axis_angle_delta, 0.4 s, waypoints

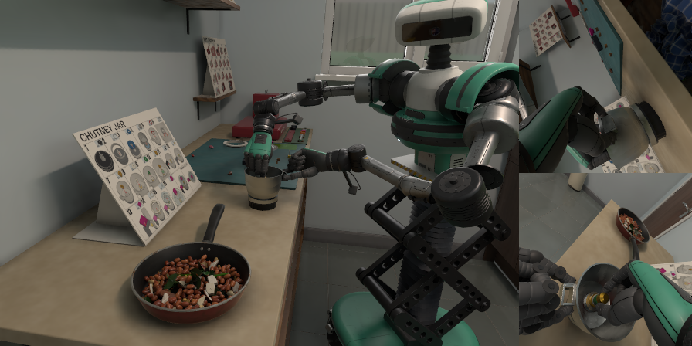R 552 -50 886, -1 -1 -100, 41 91 -1, 4, tips 14 33 124, 16 60 126, 6 45 64, -10 41 57, -22 41 51. L 484 -51 893, 95 3 -31, -3 100 1, 12, tips 15 -28 124, 15 -65 125, 6 -45 62, -10 -43 56, -22 -42 51. Base. Camera 800 933 1244, -22 -92 -32, -97 22 3

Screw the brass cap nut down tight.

right position: 0.0 -0.1 -0.3; rotation: 0.00 -0.01 -1.00 41.0; gripper: 0.0; thumb: 0.4 1.7 -0.6; index: 0.3 -1.7 -0.6; middle: 0.0 0.0 -0.1; ring: 0.0 0.1 -0.1; little: 0.0 0.0 0.0
left position: 0.0 0.0 0.0; rotation: -0.59 0.37 0.72 0.1; gripper: 0.0; thumb: 0.5 -3.5 -1.5; index: 0.7 3.6 -1.7; middle: 0.0 0.0 0.0; ring: 0.0 0.1 0.0; little: 0.1 0.1 0.0
base: 0.0 0.0 0.0
